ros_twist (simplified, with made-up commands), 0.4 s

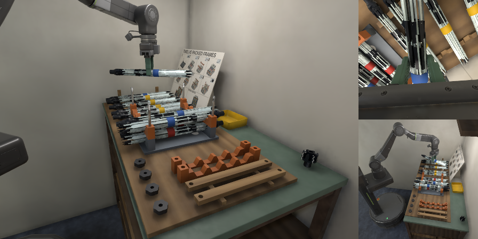R 649 -280 207, 1 0 -100, 97 24 1, 31. Base. Camera -151 -734 343, 87 34 -37, 37 -93 1

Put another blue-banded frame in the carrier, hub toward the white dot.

twist: {linear: {x: -0.098, y: -0.102, z: 0.029}, angular: {x: 0.01, y: 0.01, z: -1.75}}
gripper: {position: 0.000}
cmd_vel: {linear: {x: 0.000, y: 0.000}, angular: {z: 0.000}}
